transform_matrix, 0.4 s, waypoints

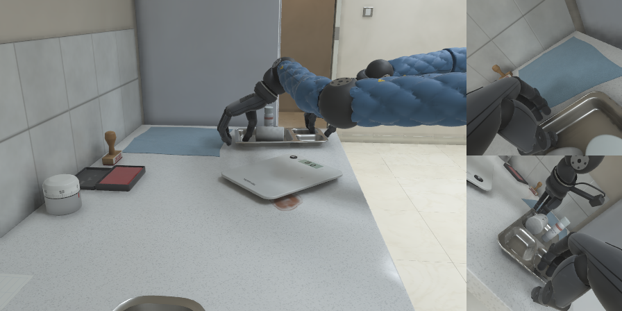R 651 88 23, 25 12 -96, 59 77 25, 27, tips 17 25 124, 26 69 124, 6 69 125, -13 40 67. L 748 316 22, 13 2 -99, -61 -79 -9, 27, tips 17 -25 123, 25 -69 125, 6 -69 125, -15 -69 121. Camera -95 998 345, 74 -59 -33, -62 -78 -1
right matrix: -0.769 0.589 0.248 0.651 0.627 0.769 0.119 0.088 -0.120 0.247 -0.961 0.023; gripper: 0.027; thumb: 0.017 0.025 0.124; index: 0.026 0.069 0.124; middle: 0.006 0.069 0.125; ring: -0.013 0.040 0.067
left matrix: 0.786 -0.606 0.125 0.748 -0.612 -0.790 0.016 0.316 0.089 -0.089 -0.992 0.022; gripper: 0.027; thumb: 0.017 -0.025 0.123; index: 0.025 -0.069 0.125; middle: 0.006 -0.069 0.125; ring: -0.015 -0.069 0.121

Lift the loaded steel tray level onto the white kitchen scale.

right matrix: -0.769 0.590 0.246 0.651 0.628 0.769 0.119 0.088 -0.119 0.247 -0.962 0.021; gripper: 0.016; thumb: 0.017 0.031 0.124; index: 0.026 0.065 0.124; middle: 0.006 0.062 0.125
left matrix: 0.786 -0.606 0.124 0.748 -0.612 -0.790 0.017 0.316 0.088 -0.089 -0.992 0.021; gripper: 0.017; thumb: 0.017 -0.029 0.123; index: 0.025 -0.062 0.125; middle: 0.006 -0.062 0.125; ring: -0.014 -0.063 0.121
